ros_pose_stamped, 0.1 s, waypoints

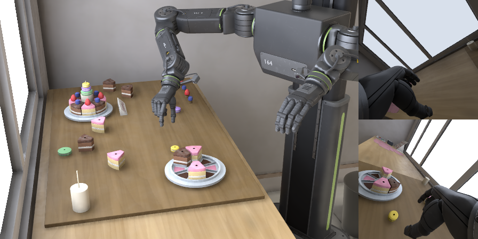R 501 -167 102, 17 24 -96, 93 30 23, 39, tips 13 4 104, 13 74 105, 5 36 62, -8 34 55, -18 33 50. L 543 330 272, 37 2 -93, -93 -5 -37, 60, tips 13 -3 105, 17 -76 105, 4 -75 105, -10 -76 102, -23 -77 91. Base. Camera 1438 951 803, -60 -68 -43, -74 67 -1
right_pose: {position: {x: 0.5010, y: -0.1666, z: 0.1021}, orientation: {x: -0.575, y: -0.805, z: -0.146, w: 0.000}}
right_gripper: {position: 0.0389}
right_thumb: {thumb_x: 0.0131, thumb_y: 0.0039, thumb_z: 0.1044}
right_index: {index_x: 0.0128, index_y: 0.0744, index_z: 0.1053}
right_middle: {middle_x: 0.0054, middle_y: 0.0364, middle_z: 0.0623}
right_ring: {ring_x: -0.0083, ring_y: 0.0338, ring_z: 0.0553}
right_little: {little_x: -0.0181, little_y: 0.0331, little_z: 0.0496}
left_pose: {position: {x: 0.5431, y: 0.3302, z: 0.2716}, orientation: {x: -0.712, y: 0.676, z: -0.132, w: 0.137}}
left_gripper: {position: 0.0598}
left_thumb: {thumb_x: 0.0128, thumb_y: -0.0030, thumb_z: 0.1046}
left_index: {index_x: 0.0175, index_y: -0.0756, index_z: 0.1053}
left_middle: {middle_x: 0.0037, middle_y: -0.0754, middle_z: 0.1054}
left_ring: {ring_x: -0.0103, ring_y: -0.0761, ring_z: 0.1022}
left_little: {little_x: -0.0229, little_y: -0.0772, little_z: 0.0906}
base: {forward: 0.0000, left: 0.0000, turn_left: 0.000}

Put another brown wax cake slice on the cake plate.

right_pose: {position: {x: 0.4673, y: -0.2586, z: 0.1008}, orientation: {x: -0.665, y: -0.725, z: -0.172, w: -0.043}}
right_gripper: {position: 0.0388}
right_thumb: {thumb_x: 0.0131, thumb_y: 0.0040, thumb_z: 0.1044}
right_index: {index_x: 0.0129, index_y: 0.0746, index_z: 0.1053}
right_middle: {middle_x: 0.0054, middle_y: 0.0366, middle_z: 0.0616}
right_ring: {ring_x: -0.0084, ring_y: 0.0342, ring_z: 0.0547}
right_little: {little_x: -0.0179, little_y: 0.0331, little_z: 0.0497}
left_pose: {position: {x: 0.5434, y: 0.3303, z: 0.2714}, orientation: {x: -0.712, y: 0.676, z: -0.131, w: 0.137}}
base: {forward: 0.0000, left: -0.0003, turn_left: 0.000}
